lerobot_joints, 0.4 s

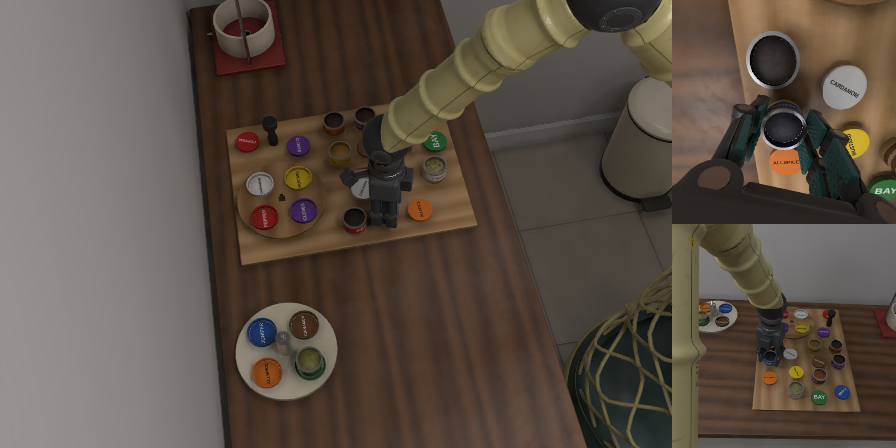R joints 143 7 -25 114 18 -31 -5, 624 -477 51, -1 0 -100, -57 -82 0, 45. Torso joints 599. Base. Camera 974 215 1341, -16 -47 -87, -91 41 -5
{"j1.pos": 143.0, "j2.pos": 7.5, "j3.pos": -25.2, "j4.pos": 113.5, "j5.pos": 17.7, "j6.pos": -31.4, "j7.pos": -5.3, "grip.pos": 41, "t1.pos": 598.6, "forward.pos": 0.0, "left.pos": 0.0, "turn_left.pos": 0.0}

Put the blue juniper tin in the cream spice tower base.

{"j1.pos": 145.3, "j2.pos": 3.3, "j3.pos": -26.2, "j4.pos": 109.9, "j5.pos": 19.2, "j6.pos": -39.0, "j7.pos": -2.4, "grip.pos": 29, "t1.pos": 597.7, "forward.pos": 0.2, "left.pos": 0.0, "turn_left.pos": 0.0}
